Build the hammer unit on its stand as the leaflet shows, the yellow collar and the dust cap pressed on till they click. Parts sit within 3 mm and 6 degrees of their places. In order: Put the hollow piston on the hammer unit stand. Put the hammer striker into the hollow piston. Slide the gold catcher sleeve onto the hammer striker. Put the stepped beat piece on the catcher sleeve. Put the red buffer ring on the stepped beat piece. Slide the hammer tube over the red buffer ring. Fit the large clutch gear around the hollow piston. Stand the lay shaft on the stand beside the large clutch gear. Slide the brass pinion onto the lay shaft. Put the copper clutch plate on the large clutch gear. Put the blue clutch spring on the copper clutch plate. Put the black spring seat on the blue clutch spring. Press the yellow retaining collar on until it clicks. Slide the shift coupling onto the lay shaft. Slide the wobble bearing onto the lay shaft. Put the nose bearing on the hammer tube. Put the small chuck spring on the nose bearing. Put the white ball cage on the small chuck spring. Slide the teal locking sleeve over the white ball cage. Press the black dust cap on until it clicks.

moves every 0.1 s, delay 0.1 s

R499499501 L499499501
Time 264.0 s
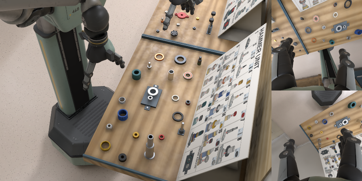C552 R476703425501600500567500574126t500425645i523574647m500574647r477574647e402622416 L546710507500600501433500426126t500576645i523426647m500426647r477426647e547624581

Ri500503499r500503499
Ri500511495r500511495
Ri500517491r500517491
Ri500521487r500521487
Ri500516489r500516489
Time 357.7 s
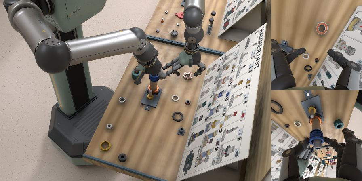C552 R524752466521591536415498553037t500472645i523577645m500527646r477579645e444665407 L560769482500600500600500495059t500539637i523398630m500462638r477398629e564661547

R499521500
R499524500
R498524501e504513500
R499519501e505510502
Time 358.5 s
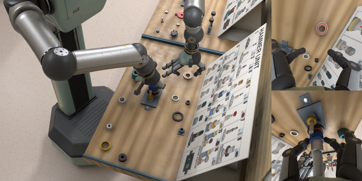C552 R524767466521591536415499553037t500472645i523577645m500527646r477579645e447673407 L560769482500600500600500495059t500539637i523398630m500462638r477398629e564661547

R499498500t500508498m500487497r500499500 Lt500499498m500502498
Rt500503499m500496499 Lt500498500m500503500
Rt500499500m500501500r500501500 Lt500496499i500501501m500507499r500502501
R499496501r500501500 Lt500499498i500500499m500500499r500500499
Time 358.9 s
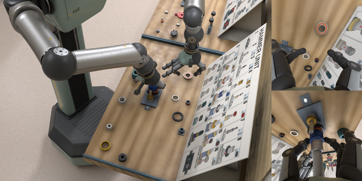C552 R524767466521591536415499553038t500472645i523577645m500527647r477578645e447673407 L560769482500600500600500495057t500538636i523398630m500464637r477398629e564661547

R499488501t500499500 Lt500498500i500501500m500504499r500501500
R498480499t500499500m500501500 L499499500t500496499i500503502m500507497r500504503
R495478494499501500500t500497500i500503499m500503500r500503499 L501500495500498500500t500501500i500497497m500499500r500498499
R490481488498502501500t500493500i500513493m500506500r500513493 L502501487500496500500t500498499i500496497m500502499r500499500
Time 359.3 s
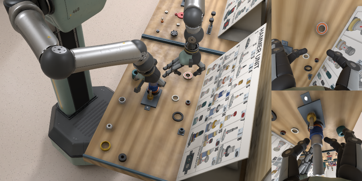C552 R523762466521591536415499553040t500470645i523577645m500528647r477579645e446670407 L560769482500600500600500495049t500535635i523402634m500468636r477400631e563661547

R483485478497503502500t500493500i500514492m500506500r500514492 L504503478500493500500t500503499m500494500r500497498
R476491470495505503500i500514492r500512492 L504504472500491500500t500502499m500496499
R471498463494506504500i500513491r500510493e476489491 L502505468500490500500i500497497
R469503461494506505500i500510492r500509492e477492492 L500505466499489499500i500498498
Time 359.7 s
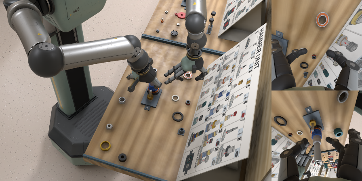C552 R517756457520593530418499558052t500464645i523591638m500534647r477592638e438665404 L562770473499600500600501504052t500536634i523399631m500466636r477397629e561664539

R468508461494506505500m500501500r500507494e478496493 L496506466499489499500
R469511462494506505500r500505496 L493506467500489500500
R471513463494505505500i500505495 L490507469500489500500
R470515463494505505500 L487508469499488500500
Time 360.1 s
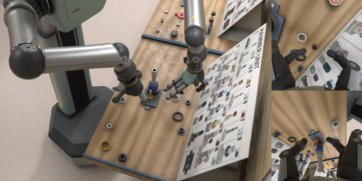C552 R503759439516597520424499565054t500463645i523597634m500535647r477601630e427663400 L561773458500600500598500521054t500537634i523398629m500465635r477397629e556669525

R471516463494506505500 L484509471499489499500
R471516464494506505500 L482509474500490499500
R471516464494506505500e486501497 L481509477500490500500
R472517464494506505500 L482509481499491500500
